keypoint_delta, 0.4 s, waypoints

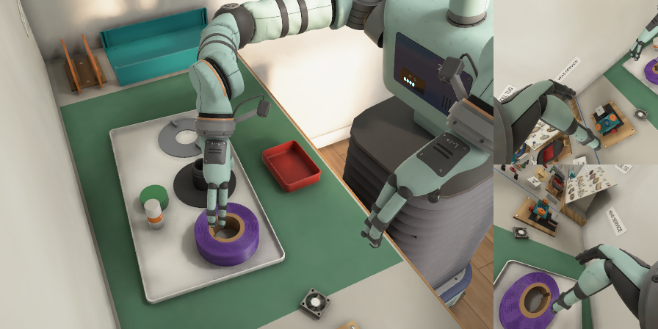R -51 597 487, 0 100 0, -9 0 -100, 81, tips 13 -9 104, 18 88 105, 3 88 105. L 173 417 316, 0 100 0, 85 0 53, 81, tips 13 10 103, 18 -89 104, 3 -90 105. Base. Camera 761, -1 72 69, 100 2 0

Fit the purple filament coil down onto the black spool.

R499527495499500487501500514t500509502i500494502m500495501 L500500500500500500500500500 B500500500
